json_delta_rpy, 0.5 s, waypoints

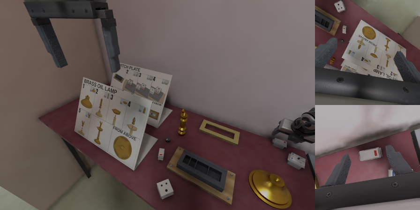R 637 -470 72, 45 -21 -87, -41 -91 0, 68. L 346 208 460, 0 0 -100, 0 100 0, 110. Base. Head 12 36. Camera 125 18 544, 79 17 -59, 21 -98 0

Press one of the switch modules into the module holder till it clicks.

{"right": {"position": {"x": -0.1, "y": -1.6, "z": -32.7}, "rotation": {"roll": -0.1, "pitch": 0.0, "yaw": 0.0}}, "left": {"position": {"x": -0.1, "y": -0.1, "z": 0.0}}}
